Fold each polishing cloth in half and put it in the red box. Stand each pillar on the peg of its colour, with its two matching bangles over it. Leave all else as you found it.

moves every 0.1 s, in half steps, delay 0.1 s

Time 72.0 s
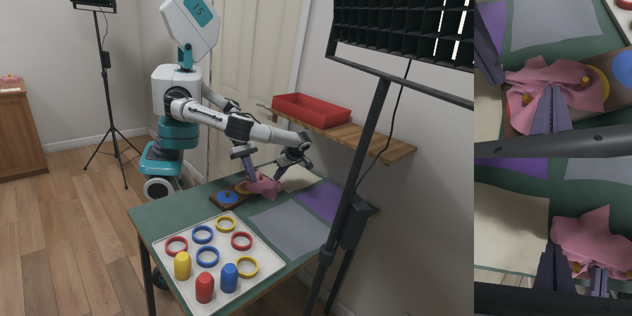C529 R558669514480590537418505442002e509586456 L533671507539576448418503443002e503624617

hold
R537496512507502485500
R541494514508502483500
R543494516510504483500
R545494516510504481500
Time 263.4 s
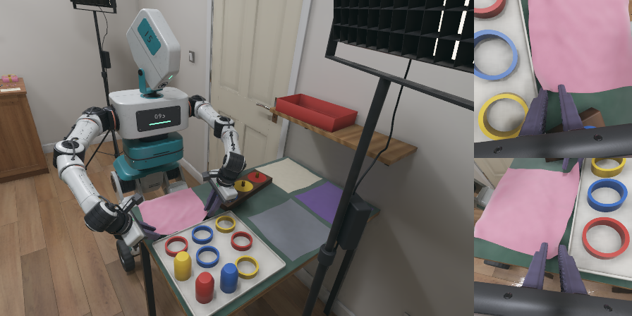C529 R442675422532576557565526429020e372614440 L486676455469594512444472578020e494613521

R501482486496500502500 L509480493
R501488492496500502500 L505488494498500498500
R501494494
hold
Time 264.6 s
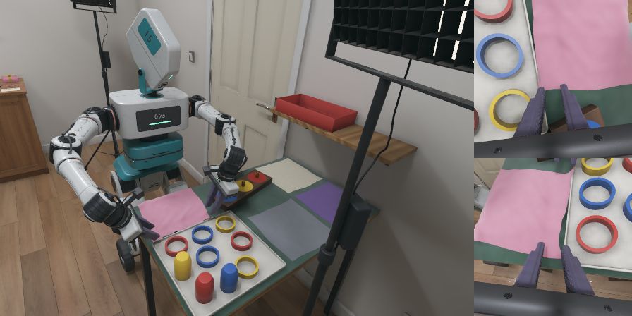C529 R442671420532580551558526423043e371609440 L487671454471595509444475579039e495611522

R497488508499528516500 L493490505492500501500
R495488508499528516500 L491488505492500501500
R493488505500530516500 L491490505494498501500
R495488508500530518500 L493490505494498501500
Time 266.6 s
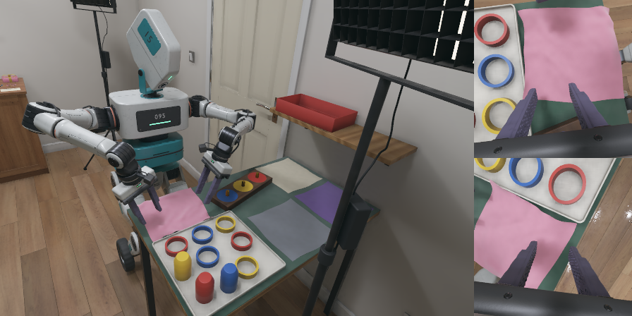C529 R437662430519597515436523427058e355584445 L478663461467593483441494580058e519611544

R497500512497532510500e502488504 L489500507496500504500
R495500512497532510500e500496502 L491500507496500504500
R495500512497532510500e506492503 L489500507494500501500
R497500514497532510500 L489500507494500501500
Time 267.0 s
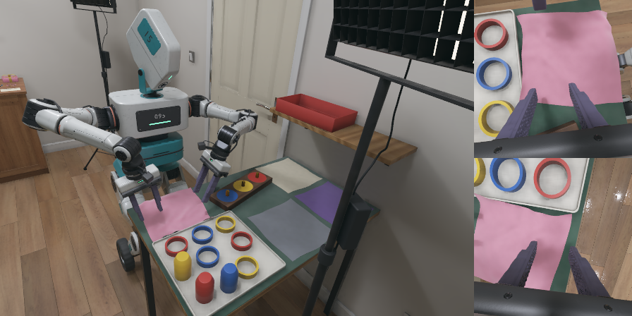C529 R437662433514599508418516445058e356581446 L475663462466592479441496580058e522612547

R497500514497532510500 L491500507496498504500
R495502512497532512500e516490505 L489502507496498504500
R495502512497532512500e514500501 L489502507496500502500
R497504514497532510500 L489502507496500502500
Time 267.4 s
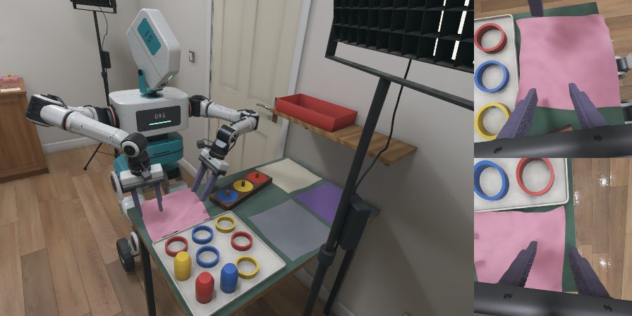C529 R436663436507600503406508466058e359579447 L473663464464590475440498580058e523613550

R495504512497532510500 L489502507494500503500
R495502512497532510500 L491502507494500503500
R497504512495532508500e516494503 L491504507
R497504512493532505500e508502499 L489504505498500502500
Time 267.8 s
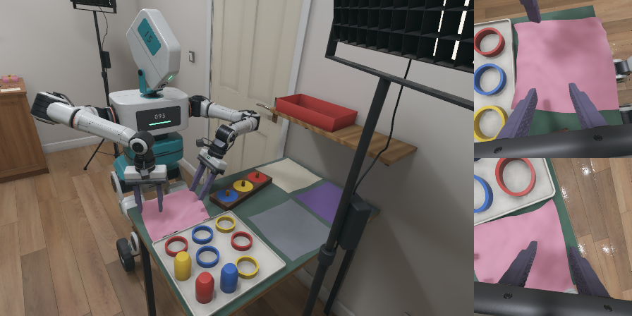C529 R435663438501600499400501490058e362577448 L471664465463588472440500580058e525615553

R495504512493532505500e508498501 L489504505498500502500
R497506512494532503500 L489504507498500502500
R497506510492532503500 L489504507498500502500
R495506510492532503500 L489504507500500504500
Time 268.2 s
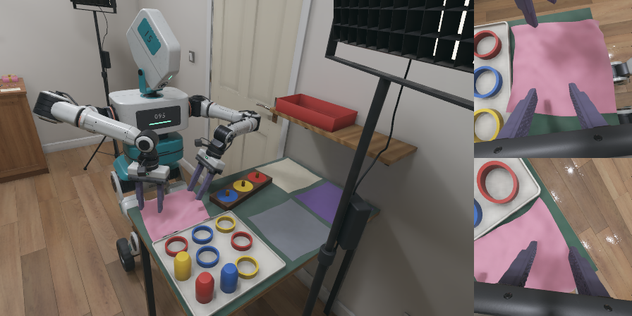C529 R434665441497600494401498515058e364575449 L469665467462587470440501580058e526616554

R495506510492532503500e514496503 L489506507500500504500
R497508512494532503500e512506497 L489506505498500502500
R497510510494534503500e516504500 L489506505498500502500
R495510510492534503500 L489506505
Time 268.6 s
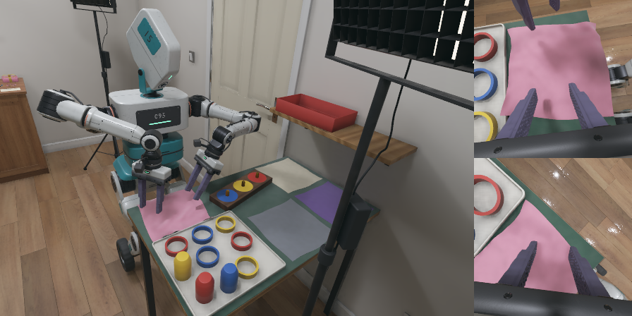C529 R433666443492599490408497540058e367575450 L466666468460586470440500580058e526617555

R495508510492532503500 L489508505498500502500
R495508510492532503500 L489506505
R495508512494532503500 L489506505500500504500
R495508512494532503500 L489506505
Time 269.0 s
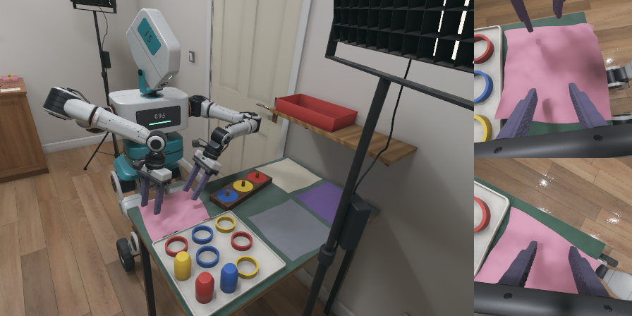C529 R432668445487598486419498559058e370574451 L464667469459586469440500580058e526618556

R495508510492532503500 L489508505498500502500
R495508510492532503500 L489506505498500502500
R497506508496526504500 L492504503498500502500
R497504506498516502500 L494504501
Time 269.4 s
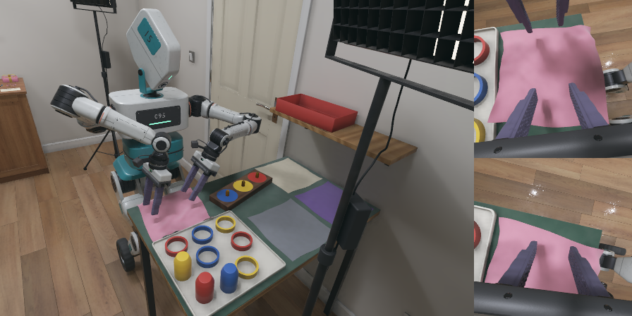C529 R431670447481597485437500578058e376572453 L462669470457584467440500580058e527620557

R498504504498508502500
hold
L500500502
hold
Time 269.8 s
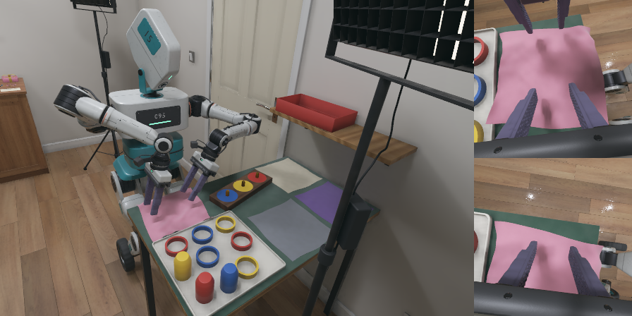C529 R431670448480597484440500580058e377572454 L461669470457584467440500580058e527620557

hold
R502504500500502500500 L504506496500502500500
R506512501500506500500 L509512495500506500500
R508518501500508500500 L513518493500510502500
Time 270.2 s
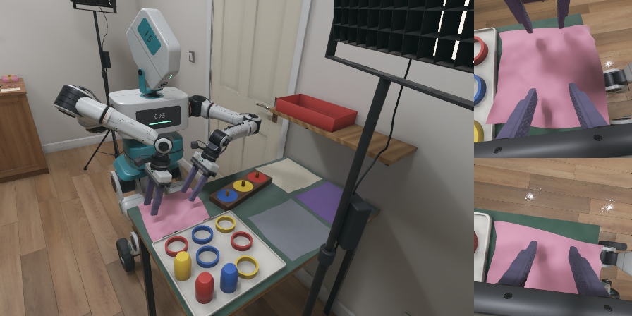C529 R431671448479597485441500581058e378572454 L462670470457584468441500580058e527620557

R508522501500508500500 L515522491500510502500
R508526501500508500500 L513526491500508500500
R506528501500508500500 L509528493500506500500
R504522500 L504522496
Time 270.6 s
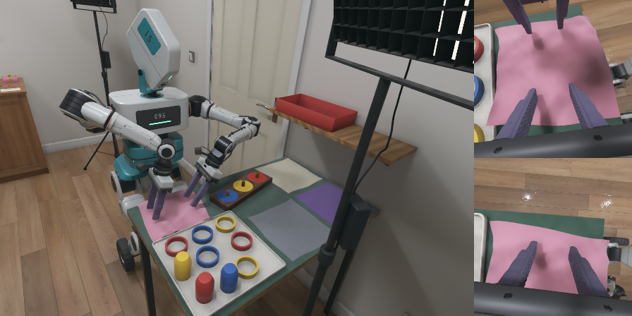C529 R433676448478597486446500584058e381575453 L465675468454584471446499584058e526624557

R500516500 L502516498
R500508498 L500508500
hold
hold
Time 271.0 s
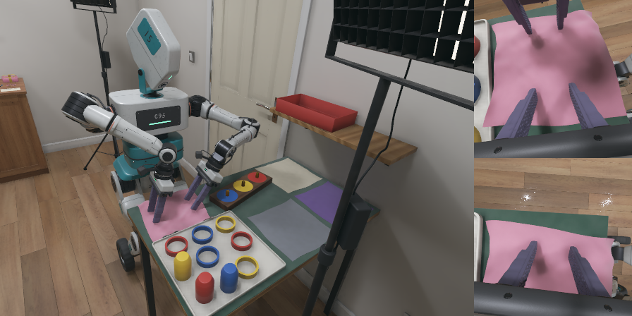C529 R433679448478597486447500585058e383577453 L465678468453584471447499585058e526626556

L502500500
hold
R498502500 L498502500
R498506500 L496504498
R498510500
R498510500 L500504500
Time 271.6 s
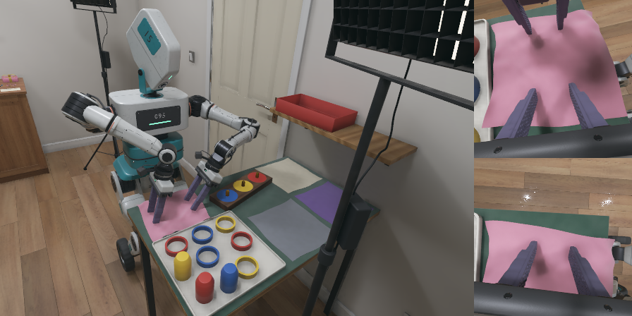C529 R433680448478597486447500585058e383577452 L465679468454584471447499585058e525626556

R498510498 L498506500
hold
L498504498
R498508500 L498506498
hold
L498506498
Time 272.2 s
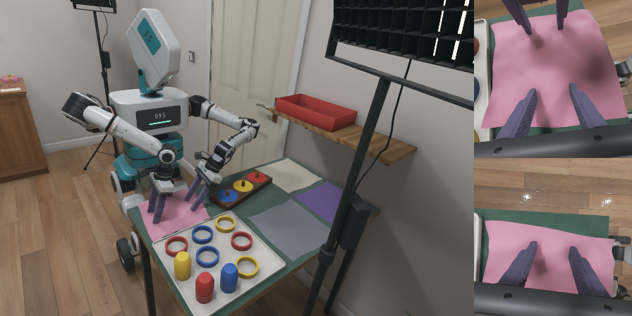C529 R433680448478597486447500585058e383577452 L464679468454584471447500585058e525626556

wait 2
R498508500500500500491 L498506498500502500490
L498506498500502500490
L498506498500500500490
L498508498
R498510498500500500491
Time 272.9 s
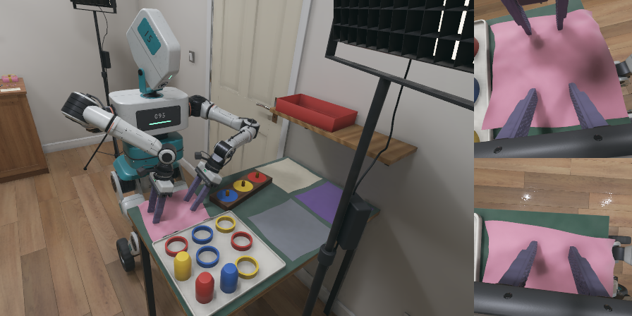C529 R433680448478597486447500585049e383577452 L464679467453584471447500585058e525626556

hold
R498508498500500500491 L498508500500500500490
L500508500500500500490
R498510498500500500491 L500508498500500500490
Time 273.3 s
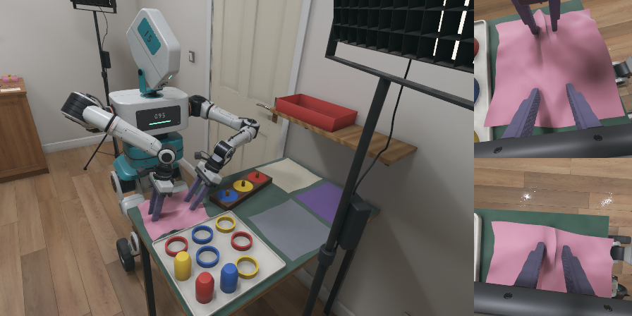C529 R433680448479597487447500585032e382577452 L464679467453583471447500585045e525626556

L500510498502500498490
R498508498500500502491 L500510498502500498490
L500510500500500500490
R498510498500500500493 L500510500500500500490
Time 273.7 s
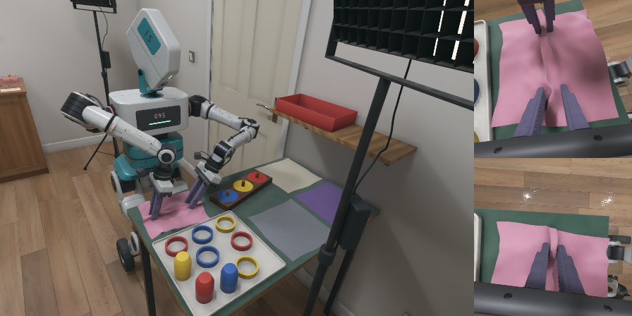C529 R433680448478597487447500585015e382577452 L464679467453584471447500585020e525626556

L500510500502500500490
R498510500500500500495 L500510500502500498490
L500510498500500498494
L500512498500500500495
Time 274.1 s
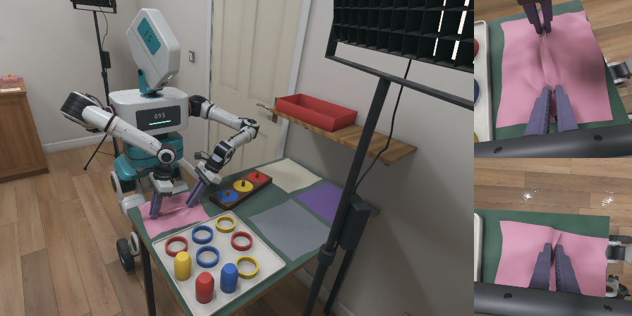C529 R433679447479597486447501585009e382577452 L464679467453584471447500585006e525626556

hold
R498510500502500502497
R498510500502500502497 L502510498502500498500
R498512502502500502497
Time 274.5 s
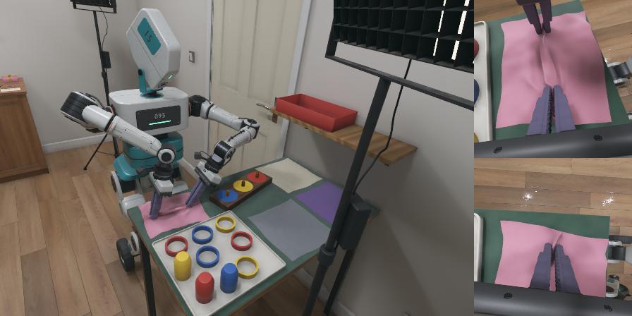C529 R433679447479597486447501585008e382577452 L464679467453583471447500585007e525627556

hold
R496510502502500502497
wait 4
R496512502
hold
L500512500
R498510502
hold
R496512502 L502510500
hold
hold
R496508502 L502508500
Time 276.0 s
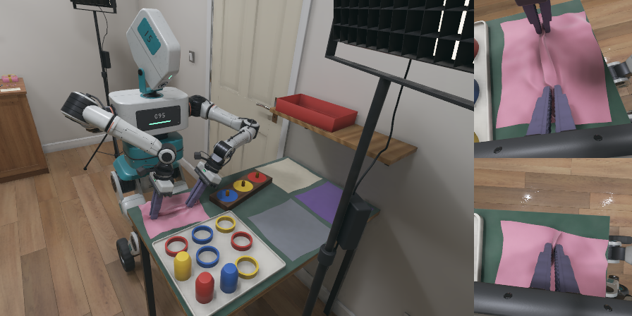C529 R433679447479597486447501585007e382577452 L464679467453583471448500585007e525626555

R496504502 L502504500
hold
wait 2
R498502500500500500497
hold
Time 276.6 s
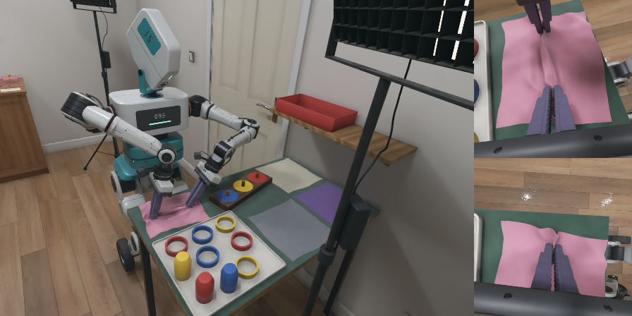C529 R433680447478597486447500585005e382577452 L464679467453584471447500585007e525626555

hold
hold
R500502500
hold
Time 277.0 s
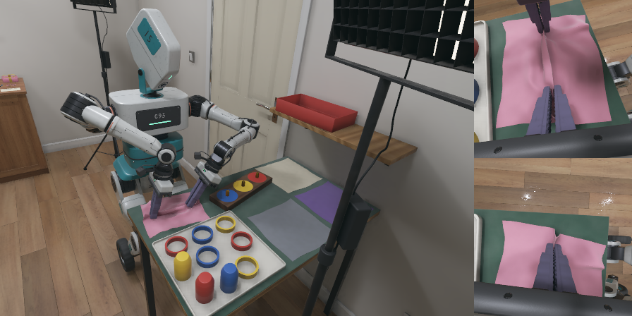C529 R433679447479597486447500585002e382577452 L464679467453584471447500585007e525626555

hold
R500502500500500500497
hold
hold
L500500500
L500498500
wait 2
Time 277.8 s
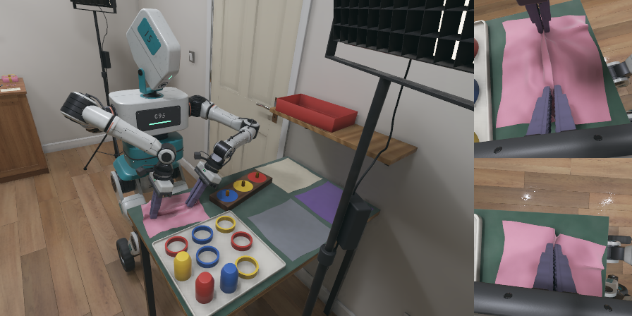C529 R433679447479597486447500585002e382577452 L464679467453584472447500585007e525626555

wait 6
L500500500500500500504
hold
hold
hold
hold
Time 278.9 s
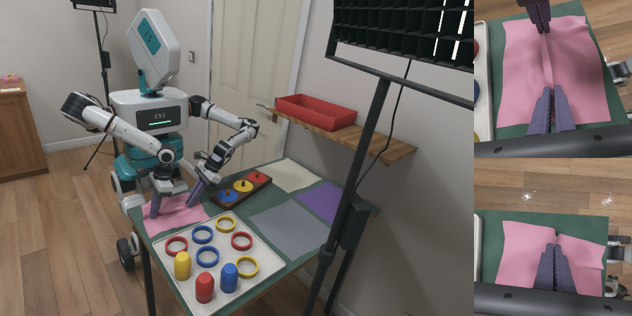C529 R433679447479597486447500585002e382577452 L464679467454584471447500585011e525626555

L502502500500500500497
hold
hold
L500500498500500500509
hold
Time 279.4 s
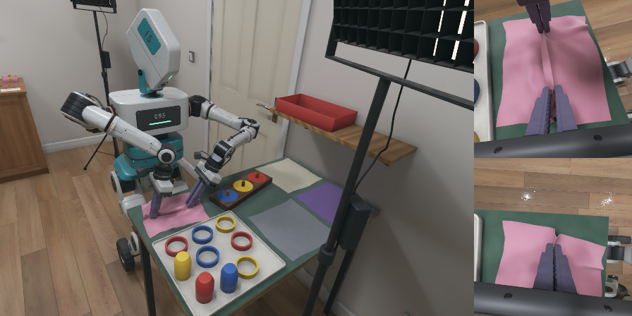C529 R433679447479597486447500585002e382577452 L464679467453584471447500585006e525626555

L500500500500500500494
hold
hold
hold
